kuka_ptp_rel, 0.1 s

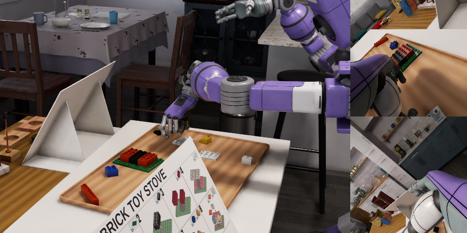R joints 76 71 3 116 -83 62 -91, 496 -248 417, 28 94 -21, 94 -31 -12, 96, tips 15 -12 123, 21 106 124, 4 106 125, -13 107 122. L joints 118 4 -90 65 54 -108 120, 616 31 49, -1 1 -100, -46 -89 0, 35, tips 15 -12 111, 15 -82 112, 7 -43 74, -10 -40 66. Torso joints 324. Base. Camera 190 1570 680, 25 -91 -33, -96 -28 3

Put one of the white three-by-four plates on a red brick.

R: PTP_REL {A1 -0.27, A2 -0.02, A3 0.10, A4 0.11, A5 -0.08, A6 -0.09, A7 0.02}
L: PTP_REL {A1 -0.78, A2 -1.74, A3 -0.19, A4 -0.68, A5 -0.50, A6 0.81, A7 -0.32}
L: GRIP(35.3)
SET_torso({t1 0.9})
